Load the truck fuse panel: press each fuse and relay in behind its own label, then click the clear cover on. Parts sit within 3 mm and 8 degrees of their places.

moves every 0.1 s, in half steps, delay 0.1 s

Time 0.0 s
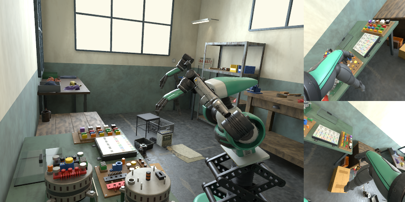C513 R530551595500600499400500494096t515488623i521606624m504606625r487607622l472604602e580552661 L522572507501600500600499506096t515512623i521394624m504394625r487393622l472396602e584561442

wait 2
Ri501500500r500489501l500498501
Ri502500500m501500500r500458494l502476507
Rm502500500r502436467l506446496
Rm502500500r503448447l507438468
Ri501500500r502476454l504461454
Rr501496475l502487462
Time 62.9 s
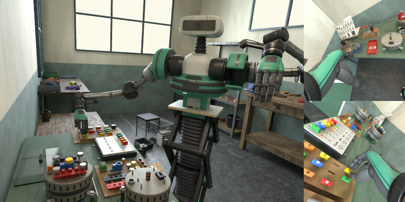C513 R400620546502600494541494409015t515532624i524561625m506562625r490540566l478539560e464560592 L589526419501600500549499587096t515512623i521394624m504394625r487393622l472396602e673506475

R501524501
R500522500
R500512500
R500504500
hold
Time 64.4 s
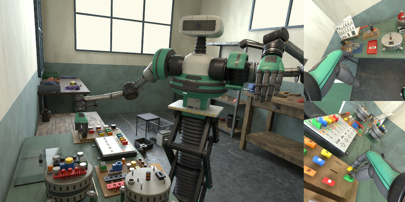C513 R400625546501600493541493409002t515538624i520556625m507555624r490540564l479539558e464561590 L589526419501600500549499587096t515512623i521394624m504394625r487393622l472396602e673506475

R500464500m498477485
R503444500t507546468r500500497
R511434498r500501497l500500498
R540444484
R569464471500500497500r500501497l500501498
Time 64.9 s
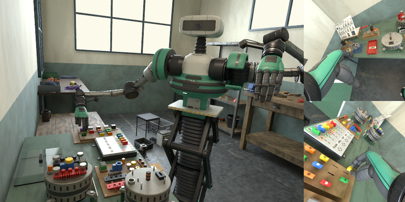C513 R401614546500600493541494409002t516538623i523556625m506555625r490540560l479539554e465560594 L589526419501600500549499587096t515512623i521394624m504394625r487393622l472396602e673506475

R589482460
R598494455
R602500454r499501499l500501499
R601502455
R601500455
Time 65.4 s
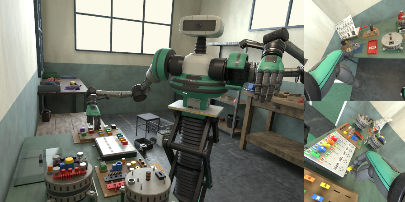C513 R423609536501600494541494409002t516539623i523556625m506555625r490541557l479540552e479567601 L589526419501600500549499587096t515512623i521394624m504394625r487393622l472396602e673506475

R601500455r500502499l500501499
R601500455499500499500
R599500457
R598500458
R593500459
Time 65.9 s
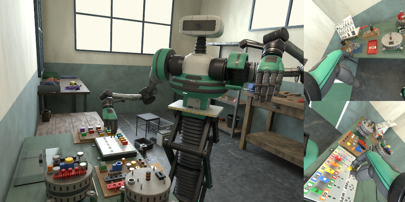C513 R451610523501600494541494409002t516538623i523556625m506555625r490543556l478542551e496571605 L589526419501600500549499587096t515512623i521394624m504394625r487393622l472396602e673506475

R578508466
R557518474
R532530484499500499500
R514534492t506546469
R503526497
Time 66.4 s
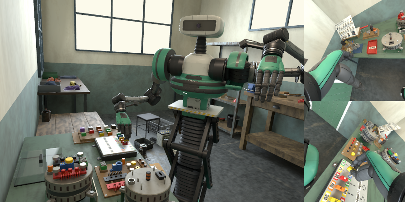C513 R466613516501600494541494409002t516538623i523556625m506555625r490543556l478542551e501573605 L589526419501600500549499587096t515512623i521394624m504394625r487393622l472396602e673506475

R500512500
hold
R500500500
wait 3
R500500500
R500502500499496499500
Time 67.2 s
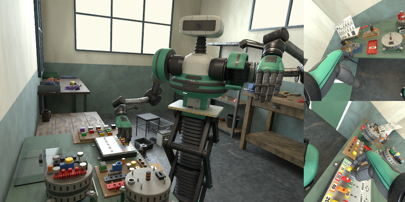C513 R467617515502600494541494409002t515538623i523555625m506555625r490543556l478542551e502573605 L589526419501600500549499587096t515512623i521394624m504394625r487393622l472396602e673506475

R500504500
R500508500
R500510500
R500510500
R500508500
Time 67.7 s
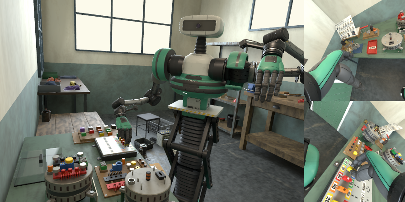C513 R467619516502600493543493410002t515538623i523555625m506555625r490543556l478542551e502573605 L589526419501600500549499587096t515512623i521394624m504394625r487393622l472396602e673506475

hold
hold
hold
R500508500t507549464i494472484m498474482
R500514500t507550463
R500518500t508550462i494471483
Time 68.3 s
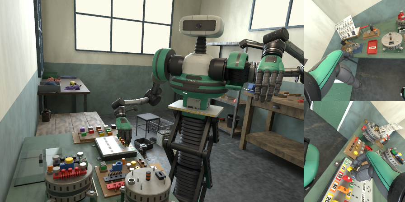C513 R467620516502600493543493410002t515538623i523555625m506555625r490543556l478542551e502573605 L589526419501600500549499587096t515512623i521394624m504394625r487393622l472396602e673506475

R500518500
R500522500
R500524500
Rt510551461
hold
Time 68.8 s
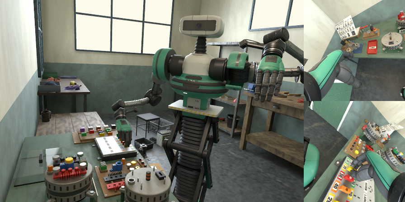C513 R467622516502600493543492410002t515539623i523555625m506555625r490543556l478542551e502573605 L589526419501600500549500587096t515512623i521394624m504394625r487393622l472396602e673506475

hold
R499508499
R500500500t507542473i496477488m499479487e504502496
Rt502516494i499492497m500492496
R499500499t500499500i501500500m500501500
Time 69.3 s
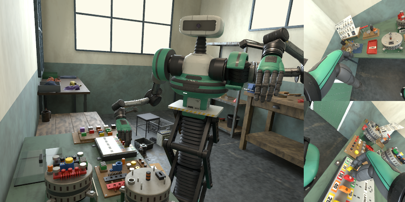C513 R467622516502600493543493410002t515539623i522556625m506555625r490543556l478542551e502573604 L589526419501600500549499587096t515512623i521394624m504394625r487393622l472396602e673506475

Rt500499500i501501500
Rt500499500i500502500m499502500
Rt500499500i499502500m500502500
Rt500496500i499505500m500505500r500499501l500499501
Rt499495500i500504500r500500503
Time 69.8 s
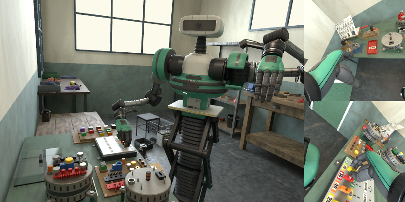C513 R467622516502600493543493410009t516535624i523558626m506558625r490543556l478542551e503574604 L589526419501600500549499587096t515512623i521394624m504394625r487393622l472396602e673506475

Rt499496500m500503500r500499505l501498505
Rt500499500r500497505l501499503
R500496500r500498506l501499506
R500484500t500500501r500500503
R496470504r500501503l500499504
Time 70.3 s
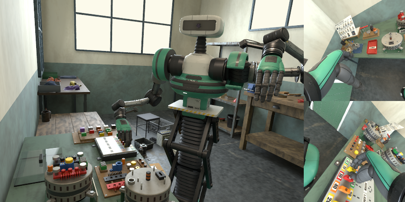C513 R467621515502600493543493410016t515532624i523562626m506562625r490540563l479540557e503574604 L589526419501600500549499587096t515512623i521394624m504394625r487393622l472396602e673506475

R477466513r500500502l500500502
R454470527
R431482537
R415494544
R408500548501500501500
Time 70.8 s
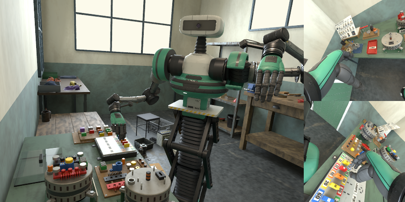C513 R456614522502600493543493410015t515532625i523562626m506562625r490541565l478539559e498572606 L589526419501600500549499587096t515512623i521394624m504394625r487393622l472396602e673506475

R405500548
R408500548
R408500548
R408500548501502501500
R406500549
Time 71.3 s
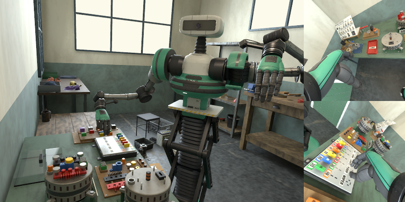C513 R432614534502600493542493410015t515532625i523562626m506562625r490541565l478539559e486568605 L589526419501600500549499587096t515512623i521394624m504394625r487393622l472396602e673506475

R406500549
R406498549
R408498548
R412500547501502501500
R424504541
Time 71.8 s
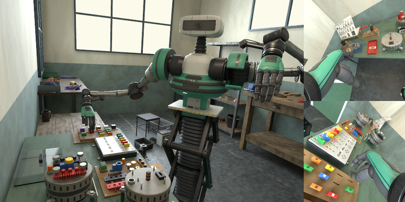C513 R408614547502600492542492409015t515532625i523562626m506562625r490541565l478539559e472562600 L589526419501600500549499587096t515512623i521394624m504394625r487393622l472396602e673506475

R438510533
R461522520
R483530508
R496524504
R500510500
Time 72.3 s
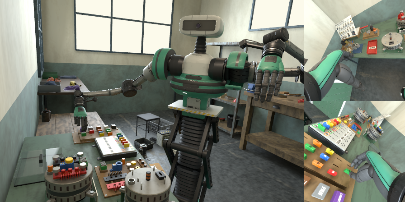C513 R397619553502600493541493409015t515532625i523562626m506562625r490541565l478539559e462557593 L589526419501600500549499587096t515512623i521394624m504394625r487393622l472396602e673506475

R500502500
R500502500
R500502500
hold
hold
hold
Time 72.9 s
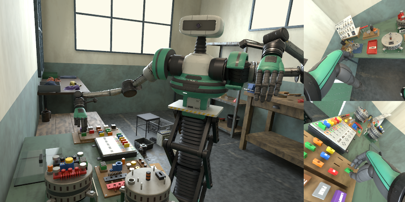C513 R397620553502600493541493409015t515532625i523562626m506562625r490541565l478539559e461557593 L589526419501600500549499587096t515512623i521394624m504394625r487393622l472396602e673506475

R501508499
R500520497
R500526497
R500524500
R500514500
hold
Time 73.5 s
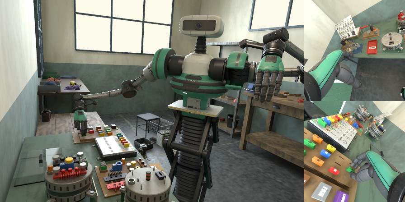C513 R397624553502600493541493409015t515532625i523562626m506562625r490541565l478539559e461558591 L589526419501600500549499587096t515512623i521394624m504394625r487393622l472396602e673506475

hold
Rt500504500i500497500m500498500
Rt500506500i500495500m500496500
Rt500506500i500495500m500496500
Rt500506500i500494500m500495500
Rt500501500i500498500m500495500
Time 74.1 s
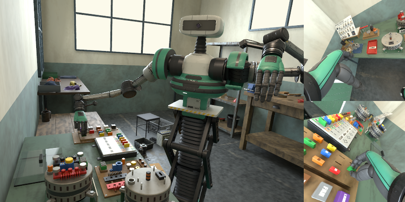C513 R397625553502600493541493409008t515536625i523558626m506559625r490541565l478539559e461558590 L589526419501600500549499587096t515512623i521394624m504394625r487393622l472396602e673506475

Rt501511496i499495498m500496498
Rt504531485i497485493m499488493r500500498l501500498
Rt507547470i495477488m499480487r500500497
R500498500t508549466i495474486m499477485l501500497
R500482500i494473485r500500497
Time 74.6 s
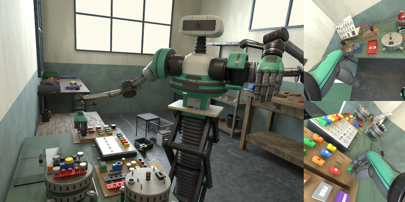C513 R397625553502600493541493409003t515539624i524557625m505557625r490541564l479539558e461558590 L589526419501600500549499587096t515512623i521394624m504394625r487393622l472396602e673506475

R501464499m499476485r500500497l500500498
R504444499l500500498
R510432496r500500497l500500498
R536442480
R563462462r500501497l500501498
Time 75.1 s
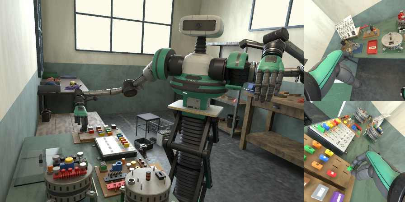C513 R398614553501600493541493409002t515540624i524557625m506557625r490541560l479540555e463557595 L589526419501600500549499587096t515512623i521394624m504394625r487393622l472396602e673506475

R585484450
R594494445
R597500442r499501498l500501498
R597500442
R597500442
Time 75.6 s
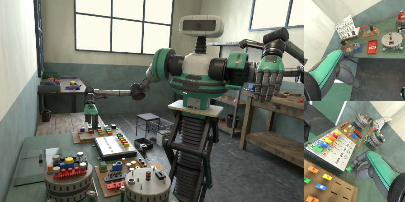C513 R418609540501600494541494409002t515540624i524557625m506557625r490542557l478541552e477565602 L589526419501600500549499587096t515512623i521394624m504394625r487393622l472396602e673506475

R595500444
R595500444
R595500444
R595498444499500499500
R594498445
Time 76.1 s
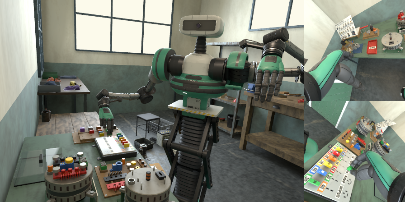C513 R443610525501600494541494409002t515540624i524557625m506557625r490542556l478541551e489570604 L589526419501600500549499587096t515512623i521394624m504394625r487393622l472396602e673506475

R592500446
R588500448
R574508456
R556518466
R532528481
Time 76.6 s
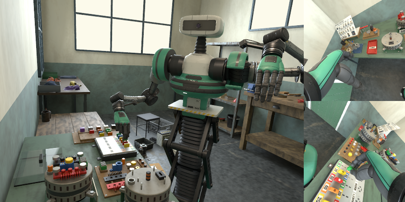C513 R467611510501600494541494409002t515540624i524557625m506557625r490542556l478541551e497573603 L589526419501600500549499587096t515512623i521394624m504394625r487393622l472396602e673506475

R513532491
R503526497
R500512500
R500504500
Re507504496
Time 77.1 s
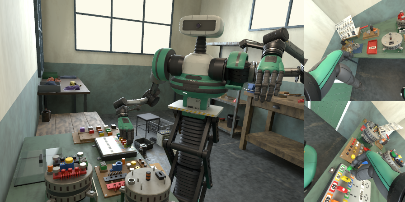C513 R470617508501600494541494409002t515540624i524557625m506557625r490542556l478541551e499574602 L589526419501600500549499587096t515512623i521394624m504394625r487393622l472396602e673506475

hold
hold
hold
R499502501499500499500
R497506500497500497500
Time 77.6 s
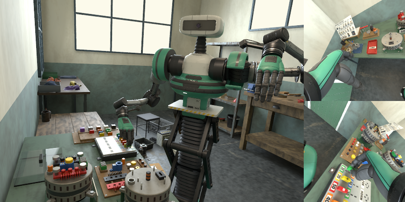C513 R470617508501600494541494409002t515540624i524557625m506557625r490542556l478541551e500574602 L589526419501600500549499587096t515512623i521394624m504394625r487393622l472396602e673506475

R497508500497500497500
R497510500
R500510500
R500510500t508547468r500501500
R500508500
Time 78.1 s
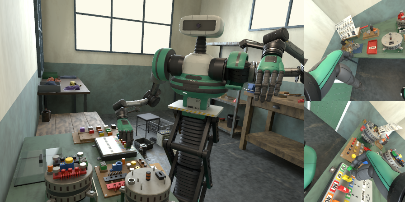C513 R469620508503600492541492409002t515540624i524557625m506557625r490542556l478541551e500575602 L589526419501600500549499587096t515512623i521394624m504394625r487393622l472396602e673506475

hold
hold
R499510499t509550462i493470482m498474482
R499516499t509551461m498473482
R501518499i493469482
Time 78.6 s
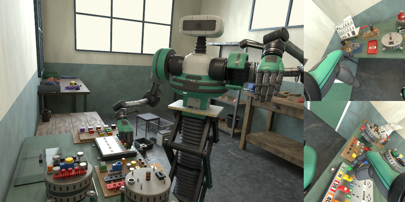C513 R469621508503600492541492409002t516540624i524556625m506557625r490543556l478541551e500575602 L589526419501600500549499587096t515512623i521394624m504394625r487393622l472396602e673506475

R501520499
R500524500
R499524499
R499520499t510552459i493471483m498474483
hold
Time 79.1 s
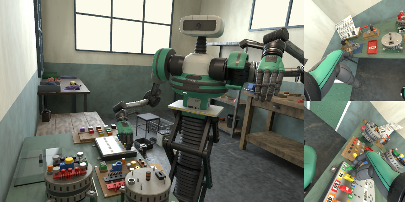C513 R469622509503600492541491409002t516540624i524556625m506556624r490543556l478541551e500575601 L589526419501600500549500587096t515512623i521394624m504394625r487393622l472396602e673506475

hold
R500510497
R501500499t506543473i494477489m498480488
R501500499t501517494i498492497m499492497
Rt500499500i500501500m499500500
R501500499t500499500m500501500
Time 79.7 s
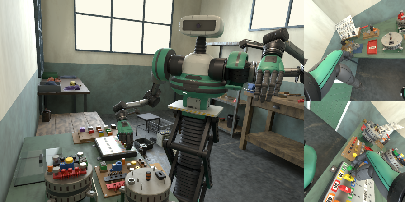C513 R469622508503600492541492409003t516539624i525557626m507557625r490543556l478541551e500575602 L589526419501600500549499587096t515512623i521394624m504394625r487393622l472396602e673506475

Rt500499499i500502499m500502499
Rt500499499i500502499m501502499
Rt500496500i500505500m500505500r500499501l500499501
Rt500495500i499503501m500504501r500497503l501498503
R500496500m500502501r500498506l501498505
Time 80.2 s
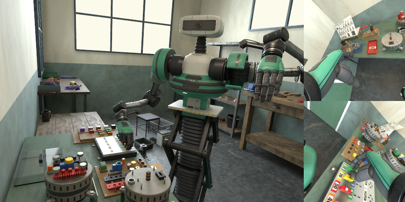C513 R470622508503600492541492409010t516535624i525560625m507560624r490542556l478541551e500575601 L589526419501600500549499587096t515512623i521394624m504394625r487393622l472396602e673506475

R499482501t499498500r500500505l501499503
R496466507r500500503l500500502
R482464528r500500502l500500502
R466470554r500500502
R451484576t500501500r500500502e507478534
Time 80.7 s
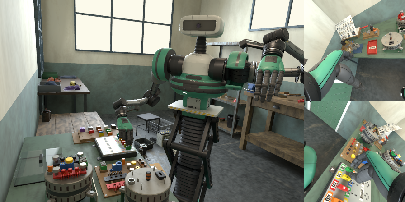C513 R467616512503600492541492409016t515531624i524562626m507562625r490540562l478539556e499572605 L589526419501600500549499587096t515512623i521394624m504394625r487393622l472396602e673506475

R442494587r500500502l501500502
R439500593r500500502
R439502593r500500502
R439502593l500500501
R439502593503500500500
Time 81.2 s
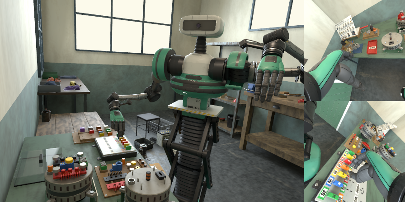C513 R454614533503600492541491409015t515532624i524562626m507562625r490541565l479539559e501567612 L589526419501600500549499587096t515512623i521394624m504394625r487393622l472396602e673506475

R439500593
R440500591
R448504582501502501500
R457510565
R472524540
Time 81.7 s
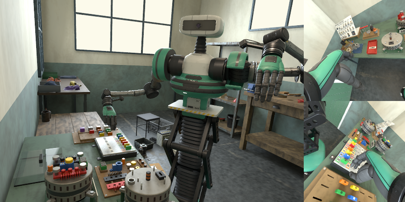C513 R438614559502600492540492409015t515532624i524562626m507562625r490541566l478539559e498562617 L589526419501600500549499587096t515512623i521394624m504394625r487393622l472396602e673506475

R485532519
R497526506
hold
R500502500
R500502500
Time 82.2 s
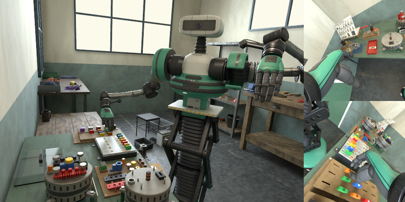C513 R435619563502600492540492409015t515532624i524562626m507562625r490541566l478539559e497562616 L589526419501600500549499587096t515512623i521394624m504394625r487393622l472396602e673506475

hold
hold
hold
R500508500501498501500
R500518500
R499524499
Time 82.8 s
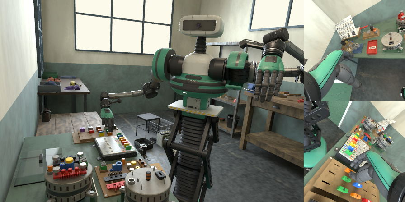C513 R435620563502600493541493409015t515532624i524562626m507562625r490541566l478539559e497563616 L589526419501600500549499587096t515512623i521394624m504394625r487393622l472396602e673506475

R499522499
R500514500
hold
R500500500
Rt500502500i500496499m500497500
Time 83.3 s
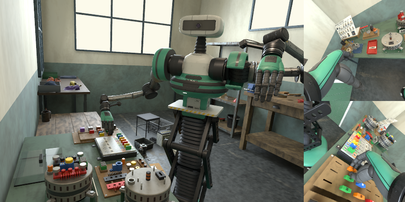C513 R435625563502600493541493409015t515532624i524562626m507562625r490541566l478539559e496564615 L589526419501600500549499587096t515512623i521394624m504394625r487393622l472396602e673506475

Rt500504500i500494499m500495500
Ri500494500m500495500
Rt500504500i500496500m500495500
Rt500499500i500499500m500495500
Rt501508497i499495498m499496498
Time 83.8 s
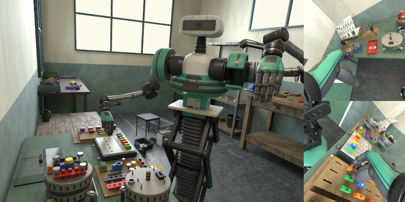C513 R435625563501600493541493409007t515535624i524556626m507557626r490541566l478539559e496564615 L589526419501600500549499587096t515512623i521394624m504394625r487393622l472396602e673506475

Rt503528487i497486494m499487492r500500498l501500498
Rt506545473i495478489m498480487r500500497
R500498500t508548468i494475486m498477485l501500497
R500486500r500500497
R500470500t508546469i494474486r500500497l501500497
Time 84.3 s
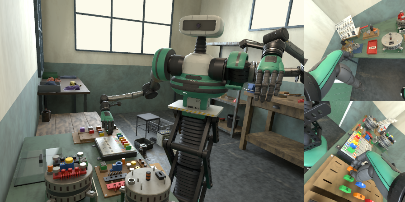C513 R435625563501600493541493409002t515538623i524555625m506555625r490540563l479539557e496563615 L589526419501600500549499587096t515512623i521394624m504394625r487393622l472396602e673506475

R501454499
R503444492r500500497l500501498
R510452464l500500498
R515468437
R517486427r500501497l500501498
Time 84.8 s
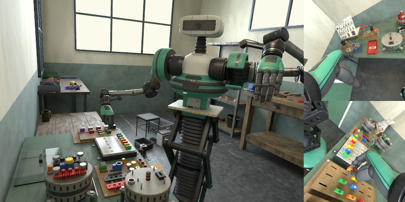C513 R436614560501600493541493409002t515538623i523555625m506555625r490540560l479540554e497562617 L589526419501600500549499587096t515512623i521394624m504394625r487393622l472396602e673506475

R515500434
R511516457
R506526478
R502520493t507545470r499501499l500501499
R500510500
